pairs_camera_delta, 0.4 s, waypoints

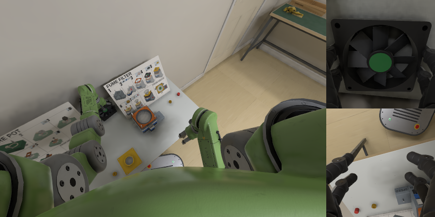R 154 153 679, 0 44 90, -91 37 -19, 79, tips 18 -48 147, 18 47 146, -18 48 147, -18 -48 147. L -441 15 926, 0 45 89, -70 64 -33, 114, tips 18 65 148, 18 -65 148, -18 -65 148, -18 64 148. Base. Camera 855, 0 -45 -89

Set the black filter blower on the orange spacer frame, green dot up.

R: position x=+0 y=+0 z=+0 grip=+1 thumb thumb_x=+0 thumb_y=+0 thumb_z=+0 index index_x=+0 index_y=+0 index_z=+0 middle middle_x=+0 middle_y=+0 middle_z=+0 ring ring_x=+0 ring_y=+0 ring_z=+0 | L: position x=+0 y=-14 z=-27 rotation rx=+0.0 ry=+0.1 rz=+0.0 grip=-15 thumb thumb_x=+0 thumb_y=-37 thumb_z=+1 index index_x=+0 index_y=+56 index_z=-3 middle middle_x=+0 middle_y=+57 middle_z=-3 ring ring_x=+0 ring_y=-56 ring_z=-3 | base forward=+0 left=+0 turn_left=+0.0
